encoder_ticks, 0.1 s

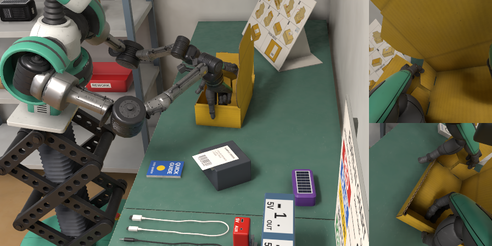R joints 73 11 -64 74 67 -80 -25, 534 46 43, -4 -25 -97, 20 95 -25, 20, tips 15 28 124, 23 62 124, 6 64 124, -10 42 60, -22 40 54. L joints 33 35 -30 117 4 -94 60, 538 217 52, 12 4 -99, -89 -44 -13, 96, tips 15 36 107, 21 -129 107, 4 -130 108, -13 -131 104, -30 -124 84. Torso joints 202. Base. Camera 708 -1508 982, -15 84 -53, 99 13 -8
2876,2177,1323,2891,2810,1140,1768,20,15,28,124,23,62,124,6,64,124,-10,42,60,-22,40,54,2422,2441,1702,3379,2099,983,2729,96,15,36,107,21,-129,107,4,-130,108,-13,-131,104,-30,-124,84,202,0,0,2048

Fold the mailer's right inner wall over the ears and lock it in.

2875,2169,1317,2872,2807,1144,1763,4,18,52,116,22,59,123,5,57,122,-10,42,59,-21,41,54,2429,2432,1706,3351,2128,978,2716,96,16,36,108,21,-111,117,5,-129,109,-13,-131,104,-30,-124,83,201,0,0,2048
